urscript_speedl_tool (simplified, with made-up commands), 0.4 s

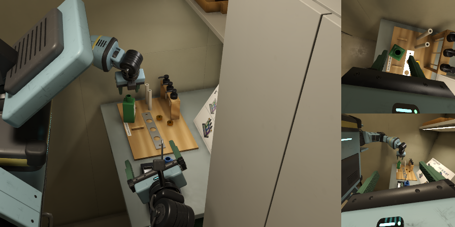R -36 671 708, -25 7 96, 90 -34 26, 110. L -156 902 1345, -13 89 44, 96 0 27, 57. Base. Camera 1081, 1 60 80, 100 -2 0

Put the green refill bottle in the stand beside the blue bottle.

right: speedl(in_tool([0.000, 0.000, 0.000, 0.00, 0.00, 0.00]), a=5)
right: rq_move(0)
left: speedl(in_tool([-0.007, 0.000, 0.028, 0.00, 0.00, 0.00]), a=5)
left: rq_move(161)
set_base([0.000, 0.000, 0.000])
